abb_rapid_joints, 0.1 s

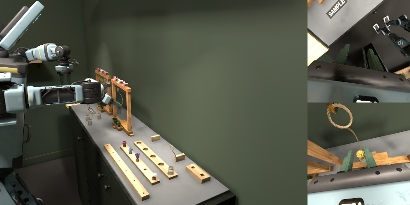R joints 99 3 -102 85 31 -74 -83, 593 64 140, 83 4 -56, 3 -100 -4, 31. L joints 135 75 -110 122 -75 97 -3, 348 362 236, -1 -1 -100, -76 -65 2, 51. Torso joints 503. Base. Camera 107 -1226 602, 47 83 -31, 87 -49 1
T_ROB_R: MoveAbsJ [98.5,2.7,-101.9,84.5,30.9,-74.3,-83.1], vmax, fine, tool0;
T_ROB_R: g_MoveTo 30.8;
T_ROB_L: MoveAbsJ [135.0,74.5,-109.6,121.7,-74.6,96.6,-3.2], vmax, fine, tool0;
T_ROB_L: g_MoveTo 50.5;
Set_torso [502.7];
Set_base [0.0,0.0,0.0];

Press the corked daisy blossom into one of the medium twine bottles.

T_ROB_R: MoveAbsJ [98.6,3.2,-101.9,86.6,30.7,-75.6,-82.2], vmax, fine, tool0;
Set_base [0.2,0.0,0.0];
